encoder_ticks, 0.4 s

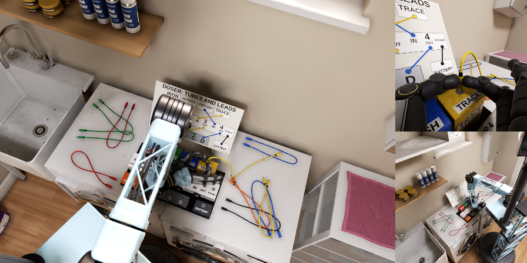R joints -22 82 8 118 49 -109 98, 645 99 137, 92 -39 -1, -38 -92 1, 3, tips 0 -15 158, 30 95 176, 0 12 161, -30 95 176. Torso joints 768. Base. Camera 169 -161 1401, 39 28 -88, 64 -76 5
1800,2984,2143,3388,2600,807,3166,3,0,-15,158,30,95,176,0,12,161,-30,95,176,768,0,0,2048

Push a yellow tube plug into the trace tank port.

1765,2988,2115,3379,2628,836,3190,0,0,0,148,30,95,176,0,-12,144,-30,96,176,767,0,0,2048
